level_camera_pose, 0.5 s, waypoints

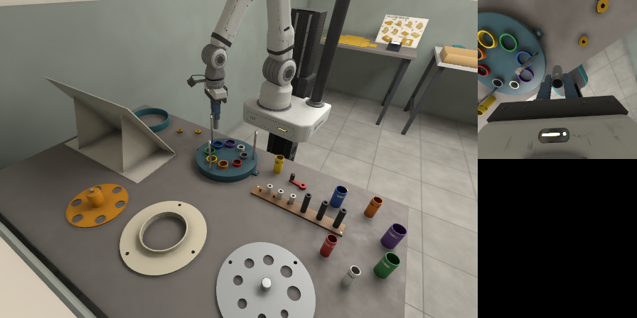R -73 455 835, 0 100 1, -45 -1 89, 23. Base. Camera 578, 3 63 77, 100 -5 0
R482614459500600501455499589023 B500500500

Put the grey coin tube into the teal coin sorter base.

R506611426500600500456500590000
